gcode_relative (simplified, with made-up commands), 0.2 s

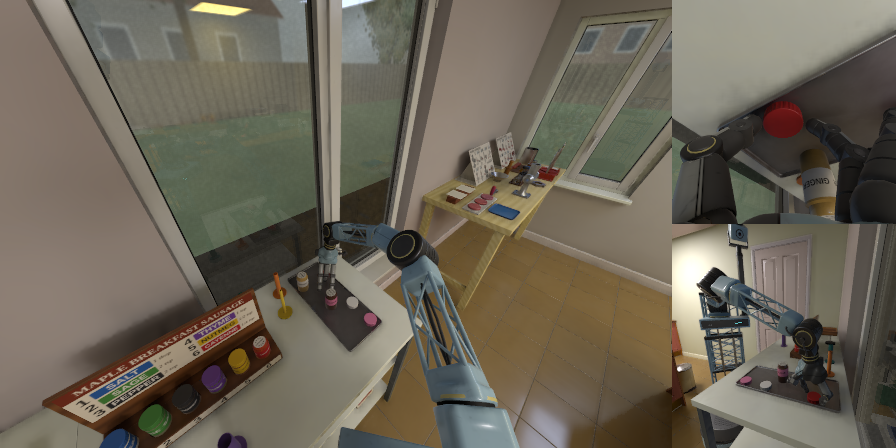R 834 429 31, -10 20 -97, -95 -30 3, 60, tips 0 -42 176, 30 125 157, 0 41 178, -30 124 158. Base. Camera 27 219 928, 81 14 -57, 17 -99 0

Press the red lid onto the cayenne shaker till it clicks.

G91 G1 X-0.2 Y-0.5 Z-0.3 A0.0 B0.0 C0.0 S59.5
